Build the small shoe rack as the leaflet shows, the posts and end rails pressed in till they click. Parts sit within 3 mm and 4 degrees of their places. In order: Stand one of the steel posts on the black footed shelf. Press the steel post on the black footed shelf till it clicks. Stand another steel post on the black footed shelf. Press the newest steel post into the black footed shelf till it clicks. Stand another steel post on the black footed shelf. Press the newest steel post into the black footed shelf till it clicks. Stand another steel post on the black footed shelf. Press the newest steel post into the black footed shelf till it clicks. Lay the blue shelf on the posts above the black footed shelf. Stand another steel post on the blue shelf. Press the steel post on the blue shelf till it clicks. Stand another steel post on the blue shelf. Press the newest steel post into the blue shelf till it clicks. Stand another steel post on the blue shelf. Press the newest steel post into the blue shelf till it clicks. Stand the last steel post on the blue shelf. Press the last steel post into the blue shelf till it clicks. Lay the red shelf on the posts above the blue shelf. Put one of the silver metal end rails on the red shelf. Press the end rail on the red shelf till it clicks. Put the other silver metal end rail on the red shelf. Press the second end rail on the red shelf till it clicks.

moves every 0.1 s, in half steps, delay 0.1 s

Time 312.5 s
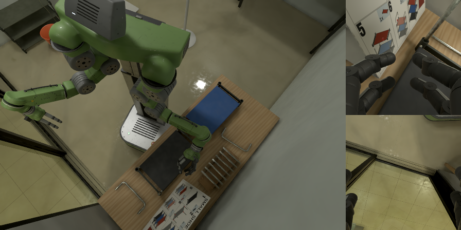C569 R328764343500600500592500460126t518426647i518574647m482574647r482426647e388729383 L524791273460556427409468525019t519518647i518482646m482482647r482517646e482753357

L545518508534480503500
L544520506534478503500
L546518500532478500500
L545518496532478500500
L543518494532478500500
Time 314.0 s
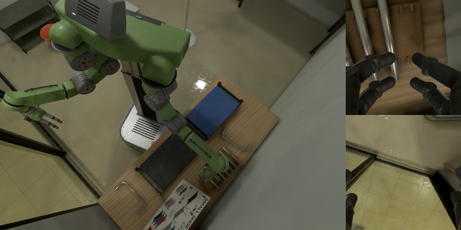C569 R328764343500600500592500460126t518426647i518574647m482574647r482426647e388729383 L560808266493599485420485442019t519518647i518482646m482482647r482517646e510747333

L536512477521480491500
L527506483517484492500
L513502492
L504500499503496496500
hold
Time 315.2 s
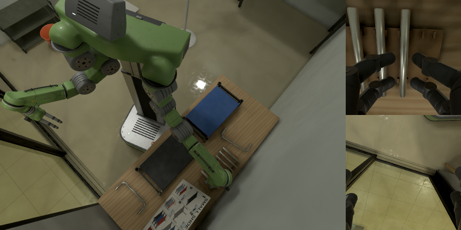C569 R328764343500600500592500460126t518426647i518574647m482574647r482426647e388729383 L567811261500600500429500430019t519518647i518482646m482482647r482517646e518742320

hold
L499514504
L499528504
L499532504
L502526502
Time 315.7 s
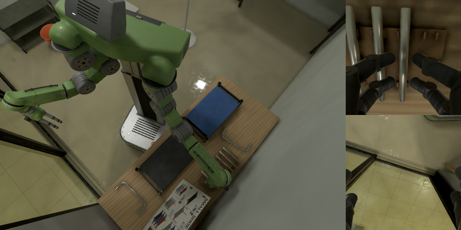C569 R328764343500600500592500460126t518426647i518574647m482574647r482426647e388729383 L567815262500600500429500430019t519518647i518482646m482482647r482517646e518743320

L502524502
L500524502
L498514502
Lt500497500i500502500m500503500r500498500
Lt500495500i500504500m500505500r500496500
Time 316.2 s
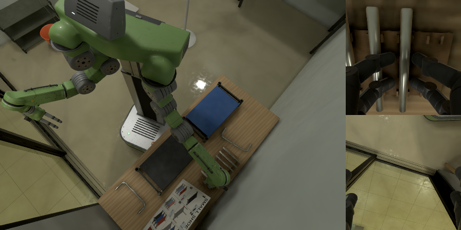C569 R328764343500600500592500460126t518426647i518574647m482574647r482426647e388729383 L567819261501600500429500430019t519517647i518482646m482482646r482517646e518744320

Lt500495500
Lt500495500i500504500m500505500r500496500
Lt500495500i500504500m500505500r500496500
Lt500495500i500505500m500504500r500496500
Lt500499500i500501500m500501500r500499500
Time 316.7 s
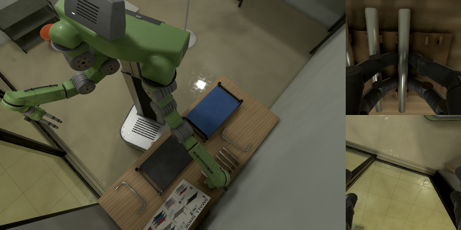C569 R328764343500600500592500460126t518426647i518574647m482574647r482426647e388729383 L567818261501600499429500430010t518513647i518486647m482486647r482513647e518744320

Lt500492497i500510496m500511496r500491496
Lt500486493i500520490m500520491r500481491
Lt500481490i500526486m500526487r500475487
hold
Lm500524488r500477488
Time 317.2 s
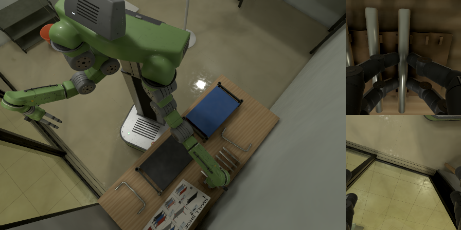C569 R328764343500600500592500460126t518426647i518574647m482574647r482426647e388729383 L567819261501600499429500430006t518510646i518488646m482488646r482510646e518744320

Lt500483492
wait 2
L499482506
L499452506502504502500e497496506
L503430506502516500500e497492504
L502430514504526501500
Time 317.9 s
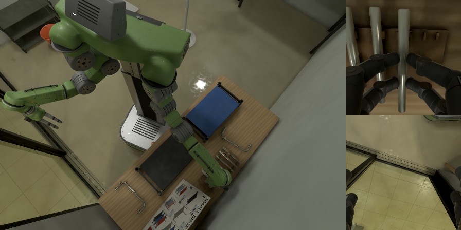C569 R328764343500600500592500460126t518426647i518574647m482574647r482426647e388729383 L567813262500600500427500431006t518510646i518488646m482488646r482510645e518744320

L502446518504534503500
L503464519506538503500
L503476519506540503500
L503478519506540503500
L503478519506538503500
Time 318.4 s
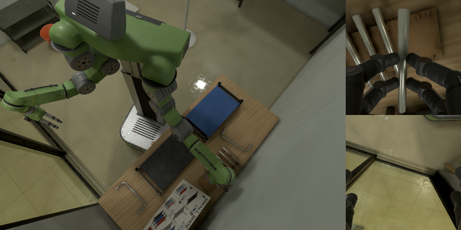C569 R328764343500600500592500460126t518426647i518574647m482574647r482426647e388729383 L568802266499600504409501459006t518510646i518488646m482488646r482510645e518742321

L503478519506538503500
L502476518506538501500
L501476520506540501500
L500478518504540503500
L500480518504538503500
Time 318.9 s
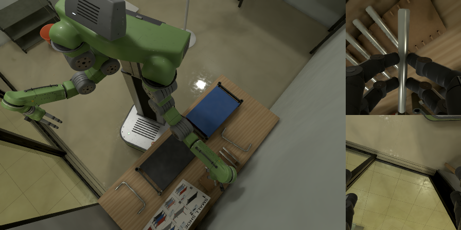C569 R328764343500600500592500460126t518426647i518574647m482574647r482426647e388729383 L569796271500600510400501493006t518510646i518488646m482488646r482510645e518741322

L500480516506538501500
L498480516506538501500
L496482514506538501500e495506503
Re500498500 L494482513506538501500e494510503
L494482513504540501500
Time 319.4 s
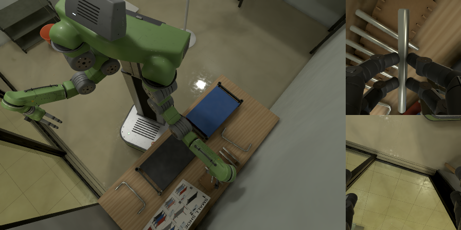C569 R328764343500600500592500460126t518426647i518574647m482574647r482426647e388729383 L568792274504599513404500528006t518510646i518488646m482488646r482510645e516741323

L494482513504540503500
L492486513506538503500
L490486511506538501500
L488486511504538501500
L486488510504538501500
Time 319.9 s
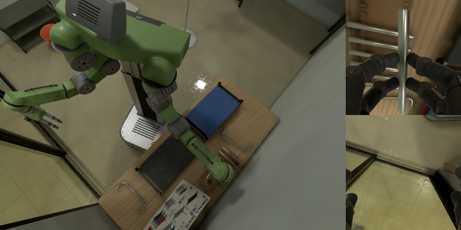C569 R328764343500600500592500460126t518426647i518574647m482574647r482426647e388729383 L566788277508598516420497560006t518510646i518488646m482488646r482510645e514742325

L487488508504540501500
L487490508504540499500
L485488508504538499500e484498512
L483490508504538501500e482496512
L483490506504538501500e482500512
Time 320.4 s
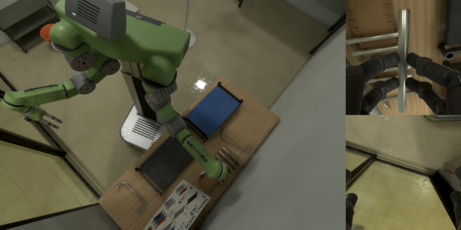C569 R328764343500600500592500460126t518426647i518574647m482574647r482426647e388729383 L563785279514598515446494584006t518510646i518488646m482488646r482510645e510744328

L481494505504538499500e482506514
L479494503504538499500
L477494505506538499500
L477494505506538499500
L475496503505540497500
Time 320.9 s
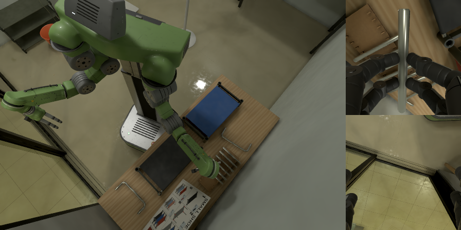C569 R328764343500600500592500460126t518426647i518574647m482574647r482426647e388729383 L557783279520597514478490597006t518510646i518488646m482488646r482510645e505745332

L475496503505540497500
L473498502505538497500
L471496502505538497500
L469498502506538497500
L469500502507538495500
